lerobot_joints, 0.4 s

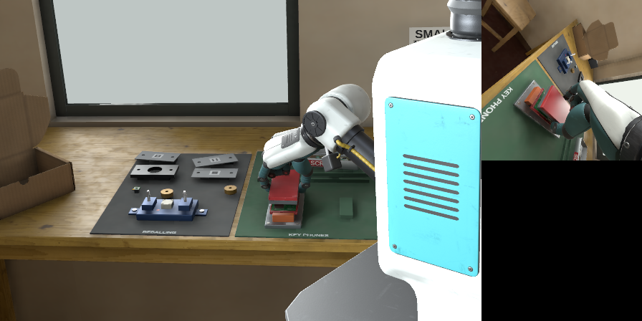R joints 19 18 108 23 -77 -39, 547 -318 842, 28 -32 -90, 79 61 2, 30, tips 15 16 124, 15 77 125, 6 45 63, -10 43 56, -22 42 51. Torso joints 298. Base. Camera -292 617 1429, 66 -64 -39, -71 -70 -5
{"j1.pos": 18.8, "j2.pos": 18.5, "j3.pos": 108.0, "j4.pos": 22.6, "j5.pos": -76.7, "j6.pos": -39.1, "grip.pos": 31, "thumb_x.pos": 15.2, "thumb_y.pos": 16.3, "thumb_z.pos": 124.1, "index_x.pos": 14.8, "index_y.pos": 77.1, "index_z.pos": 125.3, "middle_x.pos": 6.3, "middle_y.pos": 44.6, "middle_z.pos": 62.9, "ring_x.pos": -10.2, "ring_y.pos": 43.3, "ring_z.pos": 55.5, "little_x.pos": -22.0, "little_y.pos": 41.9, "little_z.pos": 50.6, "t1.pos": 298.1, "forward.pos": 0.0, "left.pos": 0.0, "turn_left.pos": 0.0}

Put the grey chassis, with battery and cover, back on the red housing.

{"j1.pos": 18.4, "j2.pos": 18.3, "j3.pos": 106.3, "j4.pos": 22.9, "j5.pos": -75.4, "j6.pos": -38.9, "grip.pos": 15, "thumb_x.pos": 15.2, "thumb_y.pos": 32.3, "thumb_z.pos": 121.1, "index_x.pos": 16.6, "index_y.pos": 61.1, "index_z.pos": 122.4, "middle_x.pos": 6.3, "middle_y.pos": 44.6, "middle_z.pos": 62.9, "ring_x.pos": -10.5, "ring_y.pos": 42.8, "ring_z.pos": 55.7, "little_x.pos": -21.6, "little_y.pos": 41.9, "little_z.pos": 50.6, "t1.pos": 298.1, "forward.pos": -0.2, "left.pos": 0.0, "turn_left.pos": 0.0}
